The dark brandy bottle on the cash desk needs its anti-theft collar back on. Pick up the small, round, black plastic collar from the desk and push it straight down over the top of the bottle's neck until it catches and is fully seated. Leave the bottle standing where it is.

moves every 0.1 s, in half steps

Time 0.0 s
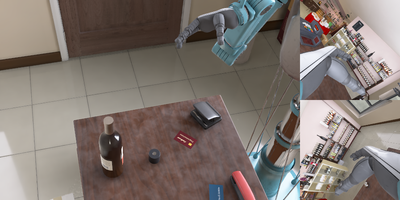C553 R537676431458501409416537539096t515488623i521606624m504606625e576735487 L660701373406494535535494593096t515512623i521394624m504394625e741744434

hold
R500504500e514510486 L500504500
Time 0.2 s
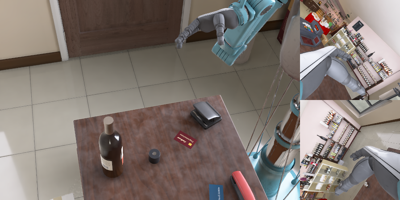C553 R537676431458501409416537539096t515488623i521606624m504606625e576735487 L660702373406494535535494593096t515512623i521394624m504394625e741744434

R500514500e541526463 L500514500e512510496
R500530500e560542448 L500530500e520522495
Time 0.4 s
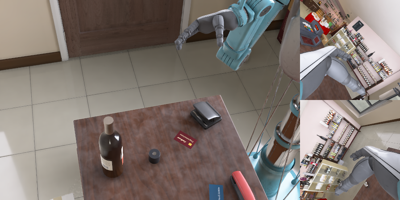C553 R537677431458501409416537539096t515488623i521606624m504606625e580737483 L660703373406494535535494593096t515512623i521394624m504394625e742745433

R502542498e568552448 L502544498e518534497
R500552498e571554454 L502554498e516540500
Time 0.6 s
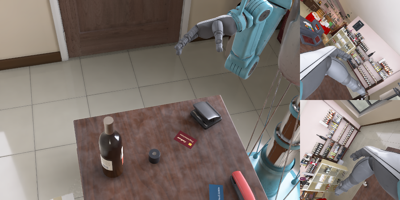C553 R537683431459502409416537539096t515488623i521606624m504606625e587743478 L660709373406494535535494593096t515512623i521394624m504394625e744748433

R498552500e561548464 L498550500e514540500
R500546502e545542469 L498544502e510538498
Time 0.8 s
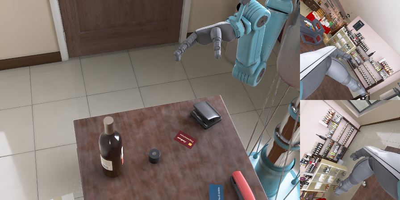C553 R537689431459502409416537539096t515488623i521606624m504606625e594748474 L660714373406494535535494593096t515512623i521394624m504394625e746752433

R500540502e535536471 L500540500e510538496
R500540498e533534471 L500540500e508538496
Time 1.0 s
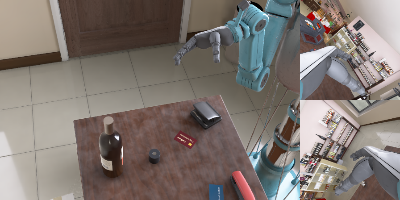C553 R537693431459501409416537539096t515488623i521606624m504606625e598752471 L660719373406494535535494593096t515512623i521394624m504394625e747757433

R500542498e535534471 L500542500e508538496
R500542500e533532471 L500540500e508538496
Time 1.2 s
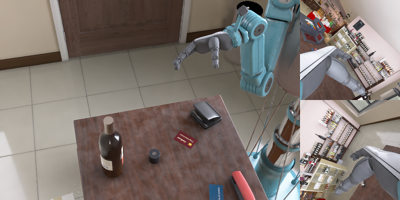C553 R537698431459502409416537539096t515488623i521606624m504606625e601756468 L660723373406494535535494593096t515512623i521394624m504394625e748761433

R500542500e535530471 L500542500e510538496
R500542500e539526469 L500542500e510538496
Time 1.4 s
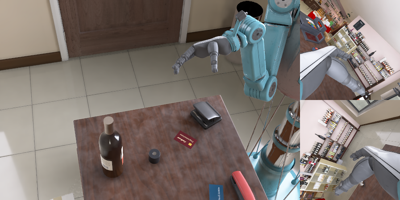C553 R537702431459502409416537539096t515488623i521606624m504606625e605759465 L660728373407494535535494593096t515512623i521394624m504394625e749765432

R500538500e541520463 L500540500e510536494
R500528500e533510457 L500530500e510534490
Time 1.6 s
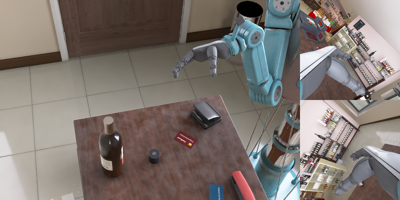C553 R537705431459501409416537539096t515488623i521606624m504606625e609762461 L660731373406494535535494593096t515512623i521394624m504394625e750769432

R500516500e531496459 L500514500e510520488
Re523490475 Le508504494
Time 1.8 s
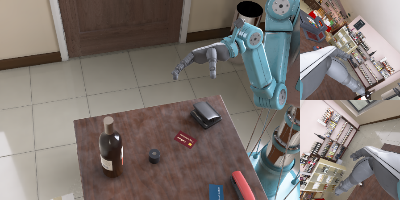C553 R537707431459501409416537539096t515488623i521606624m504606625e612762457 L660733373406494535535494593096t515512623i521394624m504394625e751771430

hold
hold
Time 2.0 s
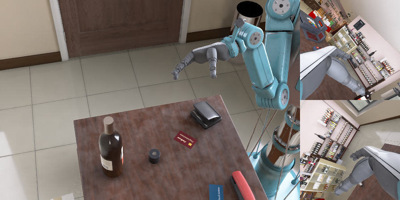C553 R537707431458501409416537539096t515488623i521606624m504606625e614761456 L660732373406494535535494593096t515512623i521394624m504394625e751771430

hold
R492520502504500500500t500501500i500499500m500499500e491522522
